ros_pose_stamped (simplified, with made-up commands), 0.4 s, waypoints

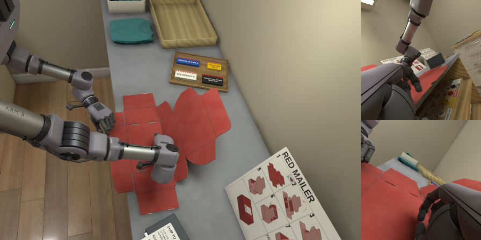R 490 -2 8, -7 40 -91, 9 91 40, 0, tips 18 39 107, 22 58 110, 5 43 74, -11 40 66, -27 38 59. L 274 52 -5, 31 -54 -78, -60 52 -60, 29, tips 16 -16 108, 24 -76 110, 5 -43 74, -11 -40 66, -27 -37 59. Base. Camera 447 -576 986, 12 59 -80, 99 -3 12
right_pose: {position: {x: 0.4900, y: -0.0018, z: 0.0079}, orientation: {x: -0.036, y: -0.977, z: -0.205, w: 0.041}}
right_gripper: {position: 0.0000}
right_thumb: {thumb_x: 0.0180, thumb_y: 0.0389, thumb_z: 0.1069}
right_index: {index_x: 0.0218, index_y: 0.0576, index_z: 0.1098}
right_middle: {middle_x: 0.0050, middle_y: 0.0435, middle_z: 0.0743}
right_ring: {ring_x: -0.0113, ring_y: 0.0402, ring_z: 0.0659}
right_little: {little_x: -0.0271, little_y: 0.0378, little_z: 0.0592}
left_pose: {position: {x: 0.2742, y: 0.0523, z: -0.0046}, orientation: {x: -0.362, y: 0.871, z: -0.328, w: 0.041}}
left_gripper: {position: 0.0289}
left_thumb: {thumb_x: 0.0158, thumb_y: -0.0161, thumb_z: 0.1085}
left_index: {index_x: 0.0236, index_y: -0.0765, index_z: 0.1100}
left_middle: {middle_x: 0.0050, middle_y: -0.0435, middle_z: 0.0740}
left_ring: {ring_x: -0.0113, ring_y: -0.0399, ring_z: 0.0664}
left_little: {little_x: -0.0270, little_y: -0.0373, little_z: 0.0590}
base: {forward: 0.0000, left: 0.0000, turn_left: 0.000}

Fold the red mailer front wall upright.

right_pose: {position: {x: 0.4842, y: 0.0002, z: 0.0006}, orientation: {x: -0.030, y: -0.974, z: -0.219, w: 0.041}}
right_gripper: {position: 0.0110}
right_thumb: {thumb_x: 0.0052, thumb_y: 0.0248, thumb_z: 0.1109}
right_index: {index_x: 0.0214, index_y: 0.0577, index_z: 0.1099}
right_middle: {middle_x: 0.0050, middle_y: 0.0435, middle_z: 0.0739}
right_ring: {ring_x: -0.0113, ring_y: 0.0400, ring_z: 0.0651}
right_little: {little_x: -0.0270, little_y: 0.0377, little_z: 0.0587}
left_pose: {position: {x: 0.2744, y: 0.0533, z: -0.0041}, orientation: {x: -0.362, y: 0.871, z: -0.328, w: 0.042}}
left_gripper: {position: 0.0291}
left_thumb: {thumb_x: 0.0158, thumb_y: -0.0159, thumb_z: 0.1084}
left_middle: {middle_x: 0.0050, middle_y: -0.0435, middle_z: 0.0739}
left_ring: {ring_x: -0.0113, ring_y: -0.0399, ring_z: 0.0666}
left_little: {little_x: -0.0270, little_y: -0.0373, little_z: 0.0589}
base: {forward: 0.0002, left: -0.0001, turn_left: 0.000}
